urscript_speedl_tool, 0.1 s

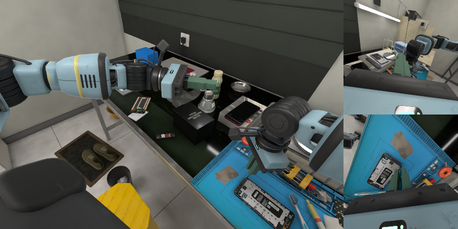R 237 435 254, -1 100 1, -3 -1 100, 7. L 104 219 367, 97 0 -23, -23 0 -97, 0. Base. Camera 507, 0 66 75, 100 0 0

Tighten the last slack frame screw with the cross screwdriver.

speedl(in_tool([-0.004, 0.012, 0.000, -0.04, 0.00, 2.10]), a=5) # right
rq_move(244) # right
speedl(in_tool([0.000, 0.000, 0.000, 0.00, 0.00, 0.00]), a=5) # left
rq_move(254) # left
set_base([0.000, 0.000, 0.00])
